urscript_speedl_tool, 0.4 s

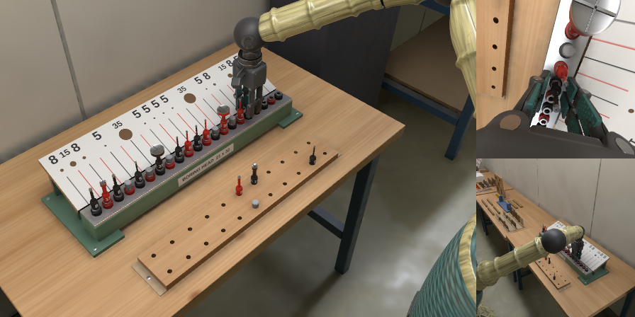R 32 928 1149, 0 100 0, -70 0 72, 30. Base. Camera 1043, 0 70 71, 100 0 0

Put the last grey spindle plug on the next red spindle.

speedl(in_tool([0.000, 0.000, -0.092, 0.00, 0.00, 0.00]), a=5)
rq_move(186)
set_base([0.000, 0.000, 0.000])
